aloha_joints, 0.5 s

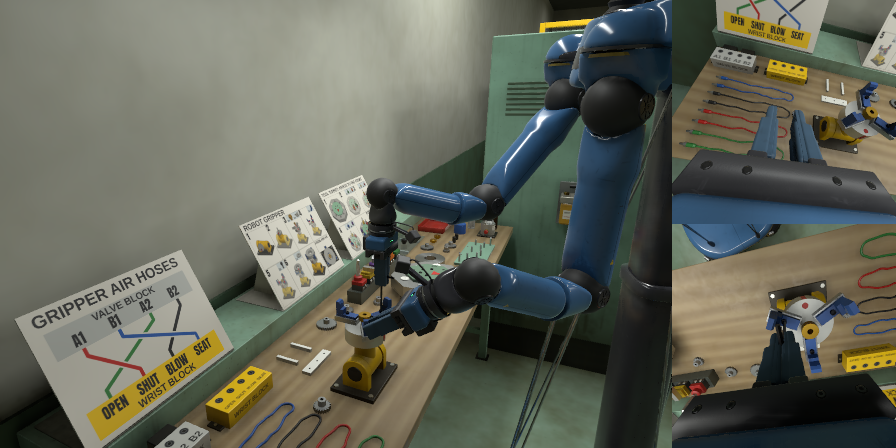R joints -38 39 69 0 -107 52, 527 139 1074, 0 0 -100, 23 97 0, 4. L joints 45 -2 116 43 -79 130, 493 419 1099, 81 -14 -57, -17 -98 0, 20. Torso joints 832. Base. Camera 347 1181 1542, 26 -92 -29, -96 -27 -3
[0.790, -0.032, 2.020, 0.758, -1.375, 2.270, 0.21, -0.670, 0.678, 1.198, 0.005, -1.876, 0.903, 0.05, 0.832, 0.000, 0.000, 0.000]

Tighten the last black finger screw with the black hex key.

[0.790, -0.032, 2.021, 0.757, -1.375, 2.271, 0.21, -0.668, 0.676, 1.202, -0.002, -1.878, -0.272, 0.00, 0.832, 0.000, 0.000, 0.000]
